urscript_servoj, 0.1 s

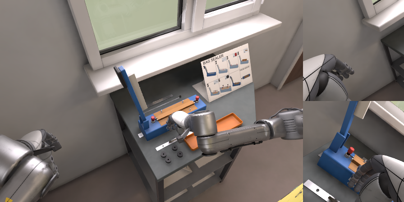R joints 26 28 -63 116 -4 -87 76, 530 -69 779, 7 2 -100, 100 -3 7, 31, tips 15 26 135, 25 74 135, 7 74 136, -11 44 71. L joints 23 81 -33 130 51 -60 58, 562 367 971, -1 -9 -100, -100 6 0, 104, tips 9 10 133, 25 -112 135, 6 -113 135, -11 -113 131. Torso joints 731. Base. Camera 152 238 1506, 60 -32 -73, -52 -85 -5
servoj([0.4454, 0.4947, -1.1008, 2.0220, -0.0742, -1.5191, 1.3196]) # right
rq_move(178) # right
set_thumb([0.015, 0.026, 0.135]) # right
set_index([0.025, 0.074, 0.135]) # right
set_middle([0.007, 0.074, 0.136]) # right
set_ring([-0.011, 0.044, 0.071]) # right
servoj([0.4087, 1.4183, -0.5696, 2.2696, 0.8847, -1.0440, 1.0102]) # left
rq_move(0) # left
set_thumb([0.009, 0.010, 0.133]) # left
set_index([0.025, -0.112, 0.135]) # left
set_middle([0.006, -0.113, 0.135]) # left
set_ring([-0.011, -0.113, 0.131]) # left
set_torso([0.731])
set_base([0.000, 0.000, 0.0000])

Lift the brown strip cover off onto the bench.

servoj([0.4959, 0.5248, -1.0337, 2.0494, 0.0236, -1.5545, 1.2798]) # right
rq_move(181) # right
set_thumb([0.014, 0.027, 0.135]) # right
set_middle([0.007, 0.074, 0.135]) # right
servoj([0.4086, 1.4172, -0.5705, 2.2694, 0.8827, -1.0444, 1.0103]) # left
set_base([0.000, 0.000, -0.0001])
